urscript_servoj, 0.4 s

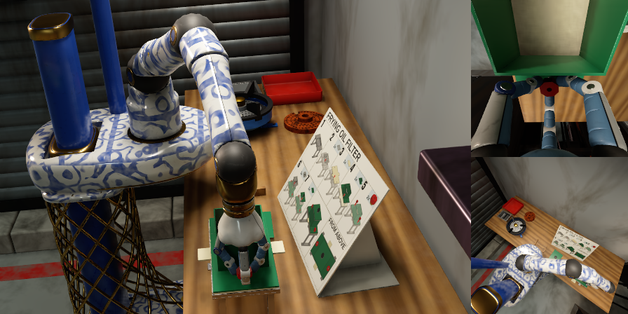R joints 61 55 -17 70 17 58 -51, 253 -549 163, 1 0 -100, 87 -49 1, 25, tips 0 -21 146, 19 10 146, -17 10 146. Torso joints 593. Base. Camera 221 -1476 939, 3 87 -49, 100 -7 -6
servoj([1.0728, 0.9569, -0.2965, 1.2224, 0.3004, 1.0061, -0.8951])
rq_move(210)
set_thumb([0.000, -0.021, 0.146])
set_index([0.019, 0.010, 0.146])
set_middle([-0.017, 0.010, 0.146])
set_torso([0.593])
set_base([0.000, 0.000, 0.0000])

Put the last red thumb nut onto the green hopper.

servoj([1.0641, 0.9545, -0.2979, 1.2283, 0.2987, 0.9996, -0.8875])
rq_move(237)
set_thumb([0.000, -0.006, 0.139])
set_index([-0.001, 0.000, 0.136])
set_middle([0.002, -0.002, 0.135])
set_base([0.000, 0.000, -0.0008])
